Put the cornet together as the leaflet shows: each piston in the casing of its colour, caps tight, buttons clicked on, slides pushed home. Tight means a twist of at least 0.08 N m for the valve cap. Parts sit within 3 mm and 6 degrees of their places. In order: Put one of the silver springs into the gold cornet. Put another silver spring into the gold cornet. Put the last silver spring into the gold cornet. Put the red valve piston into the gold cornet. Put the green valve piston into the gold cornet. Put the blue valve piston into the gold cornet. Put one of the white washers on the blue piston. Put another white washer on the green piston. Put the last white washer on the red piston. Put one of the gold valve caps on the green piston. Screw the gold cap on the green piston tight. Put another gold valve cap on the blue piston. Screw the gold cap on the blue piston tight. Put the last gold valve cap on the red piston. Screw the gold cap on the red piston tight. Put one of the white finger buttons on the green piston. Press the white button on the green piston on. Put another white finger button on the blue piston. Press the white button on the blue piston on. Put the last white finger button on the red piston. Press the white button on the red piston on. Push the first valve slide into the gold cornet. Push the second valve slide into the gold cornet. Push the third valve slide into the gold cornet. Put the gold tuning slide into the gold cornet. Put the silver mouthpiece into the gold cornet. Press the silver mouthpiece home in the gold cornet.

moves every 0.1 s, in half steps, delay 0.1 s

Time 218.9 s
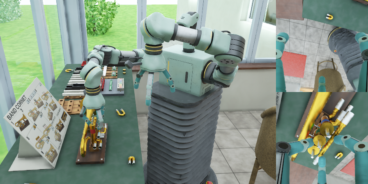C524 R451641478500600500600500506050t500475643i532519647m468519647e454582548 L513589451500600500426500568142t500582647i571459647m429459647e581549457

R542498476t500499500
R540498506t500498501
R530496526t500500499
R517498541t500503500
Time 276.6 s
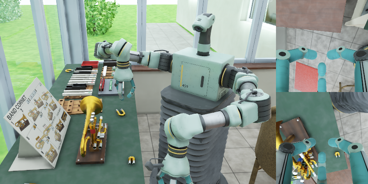C524 R482625516500600500568500426031t500476647i521512647m480512647e452584577 L525655389492596474430513570024t500520633i517490632m483490633e597591425

B531549416
B531550414
B531551413
B531551413
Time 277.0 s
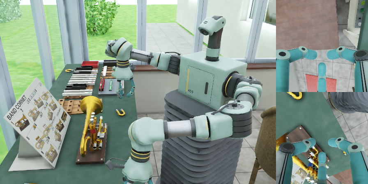C524 R482625520500600500548500412031t500476647i521512647m480512647e468584586 L492655386486596476449513585024t500520633i517490632m483490633e571591404

B531550414
B530549416
B529548418
B528547421
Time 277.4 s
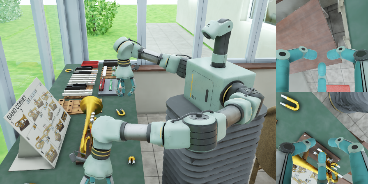C524 R482625524500600500524500403031t500476647i521512647m480512647e485584591 L460655392480596481472513595024t500520633i517490632m483490633e540591389

B527545425
B525542430
B523538435
B521535440
